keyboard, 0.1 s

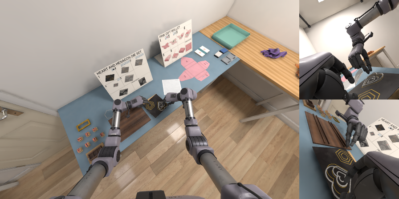R 144 789 318, -17 99 2, -97 -17 18, 9, tips 15 29 124, 22 64 125, 5 43 74, -11 40 66, -27 37 60. L -22 766 304, 65 73 20, -66 68 -32, 9, tips 15 -29 124, 22 -63 126, 5 -43 74, -11 -40 66, -27 -37 59. Base. Head -3 66. Camera 831, 0 91 41, 100 0 0

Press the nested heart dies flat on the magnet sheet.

L> f3
